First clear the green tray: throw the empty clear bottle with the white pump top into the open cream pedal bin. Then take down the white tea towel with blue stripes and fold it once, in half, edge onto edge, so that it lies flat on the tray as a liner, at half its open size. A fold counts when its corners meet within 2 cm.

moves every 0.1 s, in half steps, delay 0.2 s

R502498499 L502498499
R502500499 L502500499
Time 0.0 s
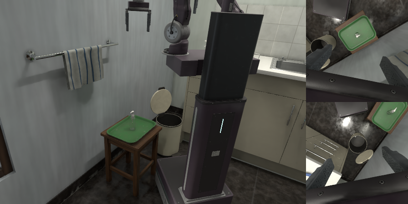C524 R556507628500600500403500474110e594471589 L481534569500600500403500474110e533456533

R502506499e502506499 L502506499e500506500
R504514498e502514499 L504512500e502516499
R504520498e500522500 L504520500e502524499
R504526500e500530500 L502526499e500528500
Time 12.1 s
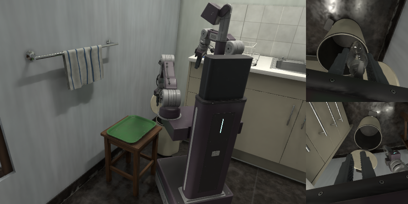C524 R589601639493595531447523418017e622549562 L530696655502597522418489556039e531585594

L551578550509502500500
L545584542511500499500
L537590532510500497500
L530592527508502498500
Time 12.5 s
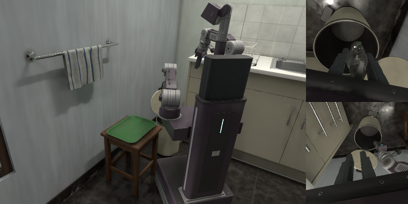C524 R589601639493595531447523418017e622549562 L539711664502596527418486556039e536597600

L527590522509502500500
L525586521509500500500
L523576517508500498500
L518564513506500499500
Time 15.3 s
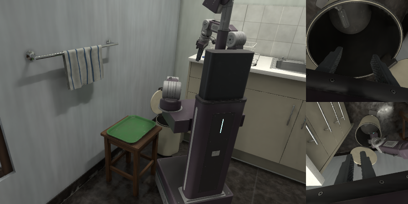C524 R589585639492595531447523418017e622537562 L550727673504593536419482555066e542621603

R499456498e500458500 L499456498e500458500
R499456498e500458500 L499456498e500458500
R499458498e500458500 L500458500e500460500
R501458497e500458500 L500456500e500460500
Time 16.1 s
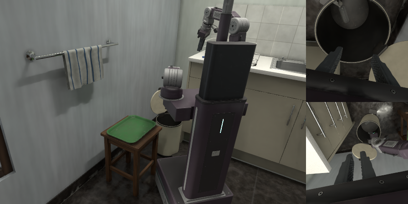C524 R589567639492595531447523418017e622518562 L550710673504593536419482555066e542603603

R501454497e500458500 L502454499e500458500
R501458497e500458500 L500456500e500460500
R499460498e500458500 L499458498e500462500
R499456498e500458500 L499456498e500458500
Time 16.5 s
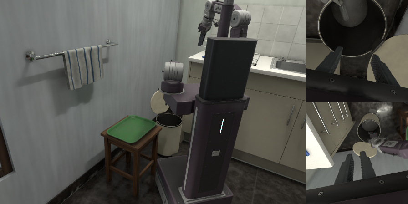C524 R589557639492595531447523418017e622507562 L550699673504593536419482555066e542592603

R499456498e500458500 L499456498e500458500
R501456497e500458500 L499458498e500460500
R501456497e500458500 L499456498e500458500
R499456498e500458500 L500456500e500458500
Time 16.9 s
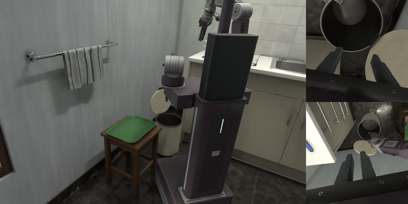C524 R589549639492595531447523418017e622500562 L550691673504593536419482555066e542585603

R499458498e500458500 L502458499e500462500
R499462498e502458499 L501462497e502464499
R499468498e501458497 L499466498e501470497
R501474497e501466497 L499474498e499480498
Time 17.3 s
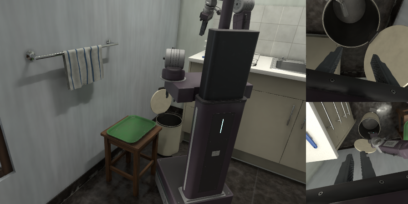C524 R589539639492595531447523418017e622489562 L550682673504593536419482555066e542574602

R501484497e501480497 L499484498
hold
hold
L494488494498500501460
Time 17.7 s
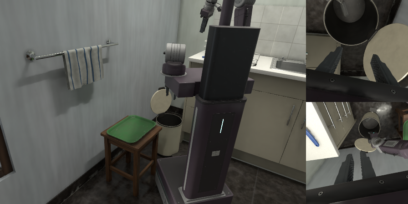C524 R589536639492595531447523418017e622484562 L550678673504593536419482555066e542571602

L485476485496500502460
L470460473492498506460
L457446462489498508484
L445430452489498508500
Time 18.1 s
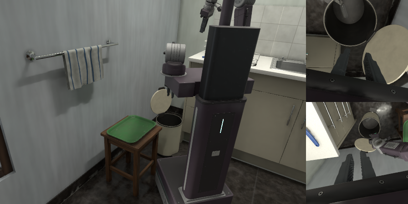C524 R589536639492595531447523418017e622484562 L546674670502594533419482556024e541564603

L440422446487496509500
L436418443489496508500
L436418443491498509500
L436418443491498509500
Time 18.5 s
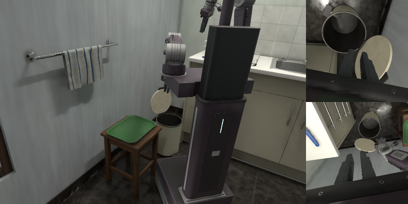C524 R589536639492595531447523418017e622484562 L534659660495597526419481555017e536542603

L434416444491498509500
L434416444494496510500
R498498496 L434418444496496509500
R491500496503496501500 L437418445498498508500
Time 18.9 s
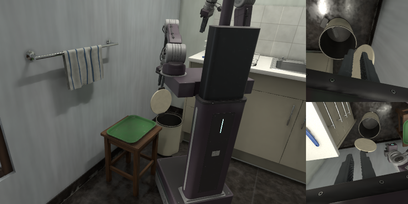C524 R589536639492595531447522418017e622484562 L522643649490597522419479555017e532528598

R481504494504492500500 L437418445500498509500
R462510493506484499500 L436418448503496510500
R445516491511476499500 L436418448503496510500
R428522488513470500500 L437420450503498510500
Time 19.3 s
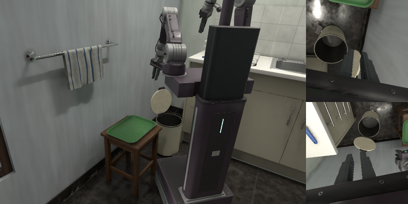C524 R585537639491594533452525416017e622484562 L507624637483596523420473553017e525507584

R417526485515466499500 L437420450507498512500
R412528483515464499500 L435418451509496513500
R412526483516464501500 L435416451509496513500
R413526485516464501500 L436418452510496515500
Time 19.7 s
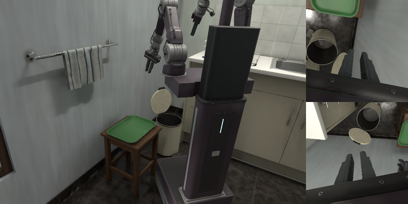C524 R570542637485591539471534411017e622484561 L496609628477594527421466551017e523498573

R413528485516462501500 L436418452510496515500
R411528486516462501500 L436418452508496516500
R410526484516464501500 L435416451506496515500
R412526483515464499500 L435418451505496513500
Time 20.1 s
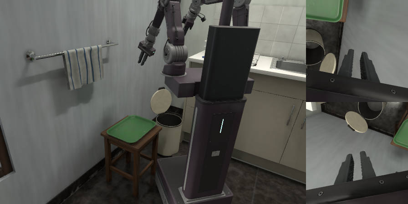C524 R549549633473586544498546411017e617485564 L481590616466588534424453545017e525487551

R412528483515462499500 L434422449502496512500
R410528484516462501500 L430428449501496511500
R413528485516464501500 L425436449498496510500
R413528485516464501500 L421444449498496510500
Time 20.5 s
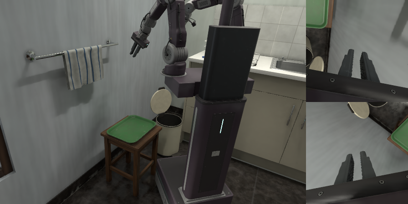C524 R532554631464582545519554418017e611486566 L469576607459584535427446542017e529485541

R412528483516462501500 L417450449499496512500
R412528483516462501500 L414452448501496511500
R412526483515464499500 L414452448501496511500
R412526483515464499500 L414452448499494512500
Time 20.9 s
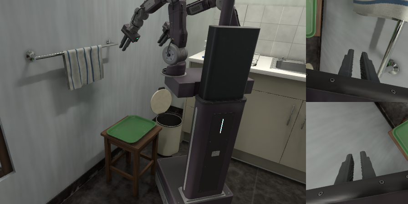C524 R513561627453577543540562433017e601489569 L452565596453581535430442541017e530484536

R415526484516464501500 L417454449499494512500
R425524486514466501500 L424458454498496510500
R436520486512472501500 L436464461500498509500
R455514492509480500500 L455474472499498507500
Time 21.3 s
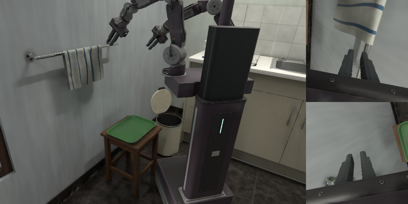C524 R492567623442573538557569455017e587497574 L432554585446577533433437538017e525485537

R472508494507486501500 L472482481500498504500
R487504498 L488488490
hold
hold
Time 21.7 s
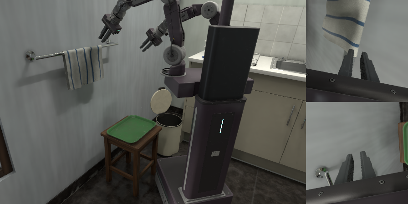C524 R485570622439571535562570465017e583501575 L425551580444576533434435538017e522485537

hold
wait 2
R504496500
L504498500
hold
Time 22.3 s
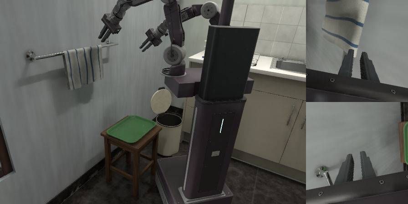C524 R485570622439571535562571465017e583501575 L425551580443576533434435538017e522485537

hold
hold
L497506504
L491516509
L484526513499498503500
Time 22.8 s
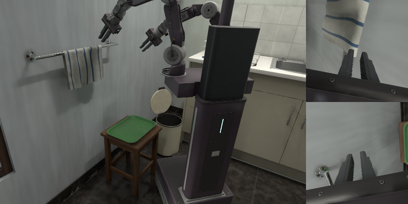C524 R485570622439571535562571465017e583500575 L425551580443576533434435538017e522485537

L482532517
L483528516
L485520510
L492512506
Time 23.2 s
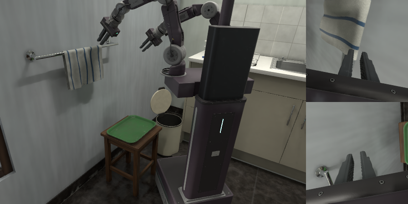C524 R485570622439571535562571465017e583500575 L421557584443575532435434537017e516487540

L497506504
hold
L502498499
hold
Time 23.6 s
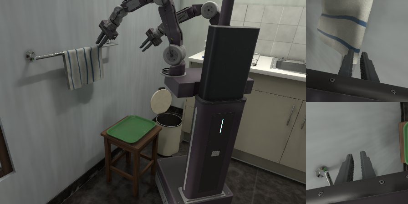C524 R485570622439571535562571465017e583500575 L419560585442575532435434537017e514487540

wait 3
L500498500
L500500500
L498502501
hold
L499502503
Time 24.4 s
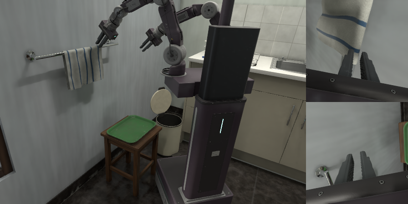C524 R485569622439571535562571465017e583500575 L419560585442575532435434537017e514487541

L499504503
L498506501
L498508501
L501506502
L501506502
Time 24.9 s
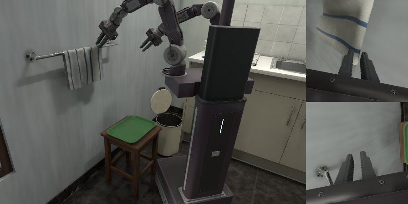C524 R485569622438571535562571465017e583500575 L419560585442575532435434537017e514487541

L499506503
hold
L501500502500500500491
hold
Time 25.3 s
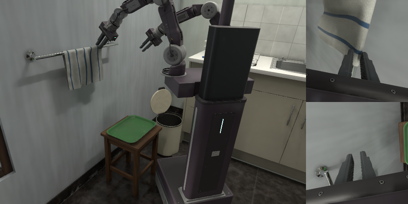C524 R485569622439571535562571465017e583501575 L419562585443575532435434537017e514488541

L499500503
hold
L496506505500500500497
hold
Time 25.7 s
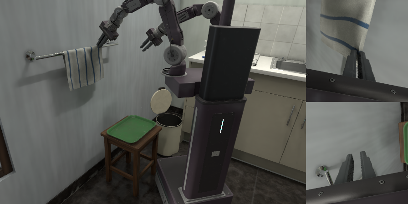C524 R486569622438571535562571465017e583500575 L420561584443575532435434538007e514487541

L497506504500500500505
L497504504
L497504504500498500495
L499504503
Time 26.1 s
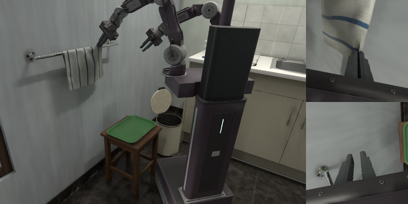C524 R486569622438571535562571465017e583501575 L420561584443575533435434537005e514487540

hold
hold
hold
L498502501
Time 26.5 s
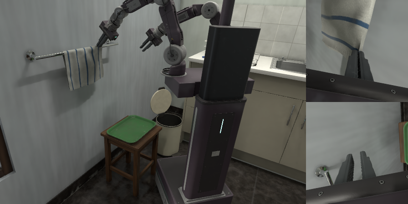C524 R485569622439571535562571465017e583501575 L420561584442575532435434537002e514487540

hold
hold
hold
hold
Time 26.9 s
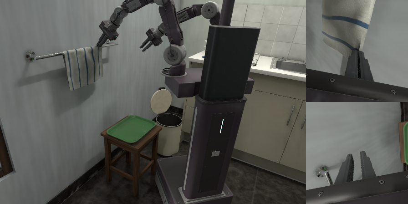C524 R485569622439571535562571465017e583501575 L420561584442575532434434537002e514487540

hold
L501502502
L503500501
L503494505
L507490512
L509488522
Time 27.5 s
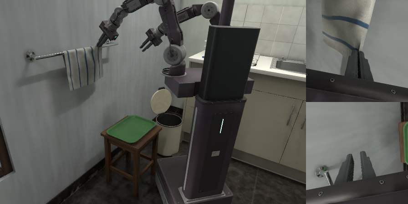C524 R485570622439571535562571465017e583501575 L420560585442575532434434537002e515487540

L514490531
L520492542
L528496549
L532498551500502500500
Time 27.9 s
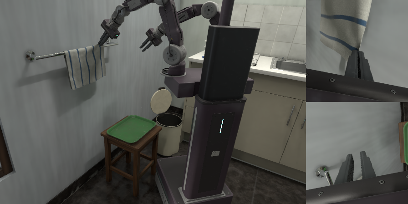C524 R485570622439571535562571465017e583500575 L422559591442575532434434537002e516487542

L533498553
L533498553
L532498551
L529498546
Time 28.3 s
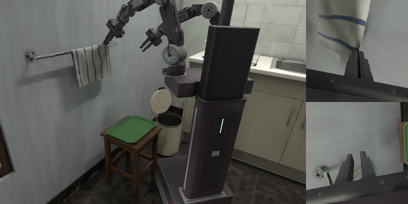C524 R485570622439571535562571465017e583500575 L428559603442575532435434537002e517487545

L526498541
L521498532
L518498525
L513498516
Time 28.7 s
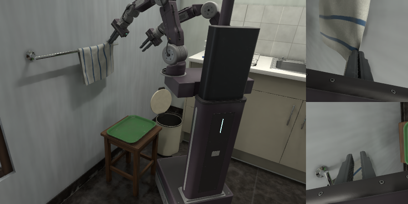C524 R485570622439571535562571465017e583500575 L433559611442575532435434537002e517488548

L509498509
L505498504
hold
hold
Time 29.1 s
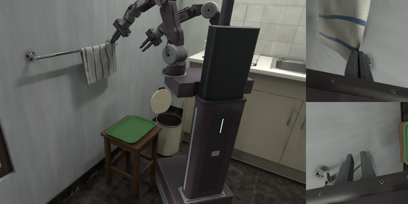C524 R485570622439571535562571465017e583500575 L435559614443575532435434537002e518488549

hold
hold
hold
L503496496
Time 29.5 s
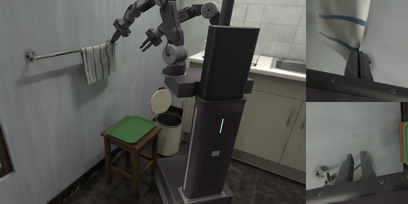C524 R485570622439571535562571465017e583500575 L435559614443575532435434537002e517488549

hold
hold
hold
L504498498500500500515
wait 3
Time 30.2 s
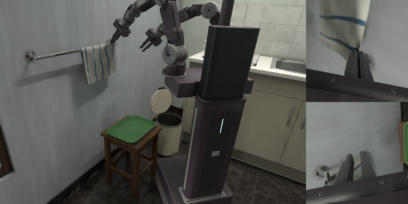C524 R485570622439571535562571465017e583500575 L435559614443575532435434537002e518488549

hold
hold
hold
L505494497
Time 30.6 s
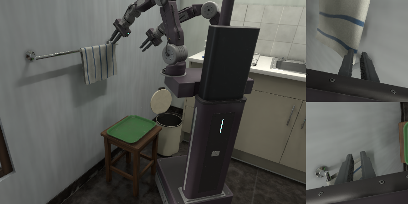C524 R485570622439571535562571465017e583500575 L435559614443575532435434537017e518488549

L508488494
R498496496 L512480485
R493494495502500504500 L512474471
R477490490504500507500 L503472451
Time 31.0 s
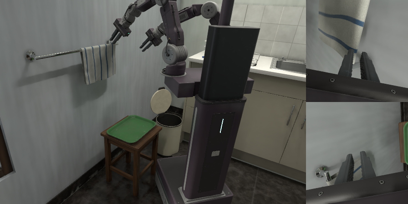C524 R485570622439571535562571465017e583501575 L436557613443575532435434537017e519487547

R458484484505500509500 L490476430
R443476478507500512500 L475484418
R435474476507498514500 L463490413
R433472477508498516500 L458494412
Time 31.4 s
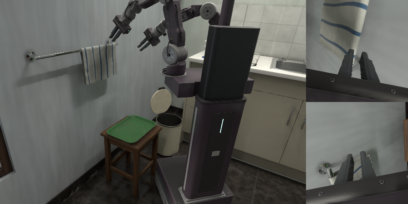C524 R478567620435567537558574467017e579503573 L435552601443575533435434537017e523485541

R433472477507500517500 L458496412
R433472477507500517500 L456498412
R433472477508500516500 L456498412
R434474478508498516500 L457500414
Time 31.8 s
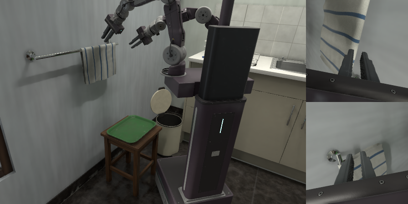C524 R463562615428558540550582471017e571510571 L425551583443575533435434537017e522485537

R436474477508498516500 L459498418
R449478484507500514500 L466498432
R465484489506500511500 L477498453
R484490495 L489498474
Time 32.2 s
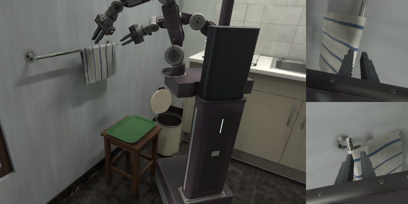C524 R451558610423549542542587476017e565518569 L417551567443575533434434537017e518486535

R496494497
hold
hold
hold
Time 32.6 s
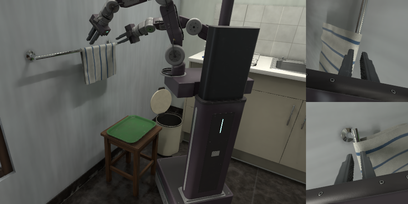C524 R445555609421544543538590478017e562523568 L413551560443575532435434537017e515487534

hold
hold
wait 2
R497500504503500505500 L496504502
R492502506506500511500 L492508502
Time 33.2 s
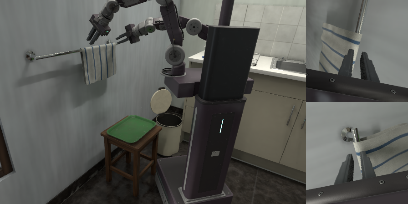C524 R445555609421544543538590478017e562523568 L413551560443575532435434537017e515487534

R486508507507500514500 L487514500
R481510508510500519500 L482518500502500499500
R481510508511500521500 L480520501
R480508506510498519500 L480518501
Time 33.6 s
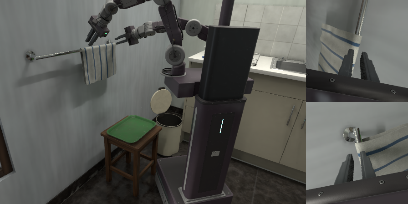C524 R442557610417533545529594483017e561525568 L410555560443576533434434537017e511488534

R482504505508498516500 L485516501
R486502507506498511500 L490514503
R492500506 L493508504
R496500505502500504500 L496504502
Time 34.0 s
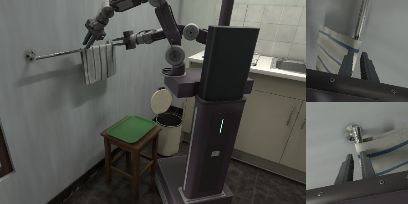C524 R438559612414522546519598489017e558532569 L406559561443576533434435537017e507490534

hold
hold
R504498498500500500500
hold
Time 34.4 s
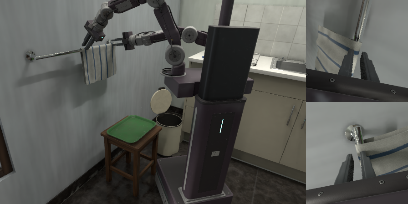C524 R436559612413520546517598490017e558534570 L405560561443575533434434537017e506490534

hold
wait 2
R505498502
hold
hold
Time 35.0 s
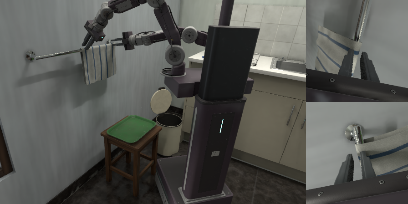C524 R436559612413520546518598490017e558534570 L405560561443575533434434537017e506490534

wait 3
L501500502
R503500501
R501500502 L498500501
R501500502 L498502501
